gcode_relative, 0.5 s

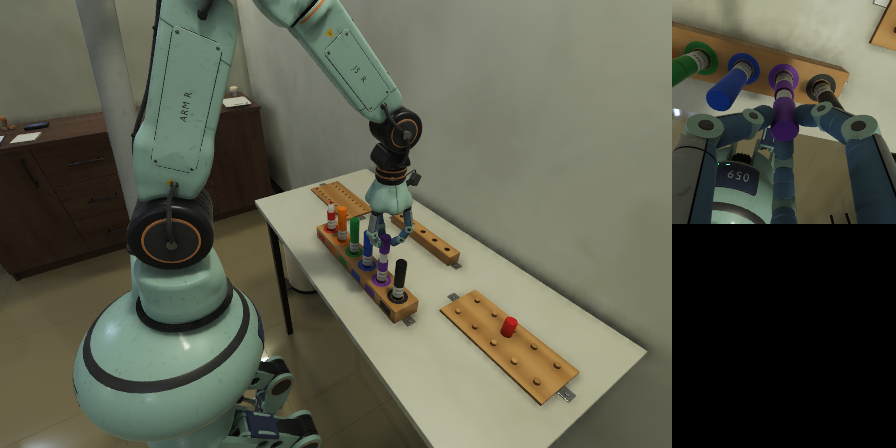R 356 -64 167, 0 0 -100, -26 -96 0, 18, tips 0 -17 146, 16 9 146, -14 8 146. Base. Camera -7 -508 609, 39 72 -58, 87 -49 -2

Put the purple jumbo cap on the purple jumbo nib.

G91 G1 X-0.2 Y-0.6 Z-25.5 A0.0 B0.0 C0.0 S3.9
